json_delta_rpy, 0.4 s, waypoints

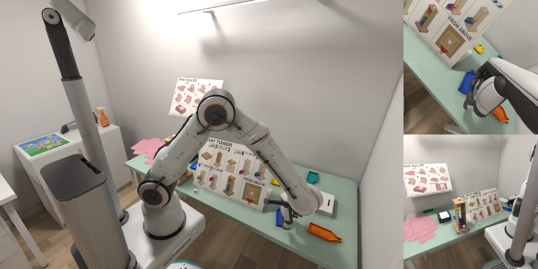R 443 -342 837, -1 0 -100, 92 39 -1, 3, tips 25 49 155, 26 84 157, 9 62 105, -14 57 94, -30 56 85. Base. Camera -230 -496 1561, 66 62 -42, 66 -75 -5

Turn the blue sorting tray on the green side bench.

{"arm": {"position": {"x": -2.2, "y": -0.2, "z": -29.3}, "rotation": {"roll": 0.4, "pitch": -0.6, "yaw": -0.5}, "thumb": {"thumb_x": 0.1, "thumb_y": -0.3, "thumb_z": 0.0}, "index": {"index_x": -0.1, "index_y": 0.1, "index_z": 0.1}, "middle": {"middle_x": 0.1, "middle_y": 0.2, "middle_z": 0.0}, "ring": {"ring_x": -0.1, "ring_y": 0.0, "ring_z": 0.0}, "little": {"little_x": 0.5, "little_y": -0.6, "little_z": -0.6}}, "base": {"forward": 0.1, "left": 0.1, "turn_left": 0.0}}
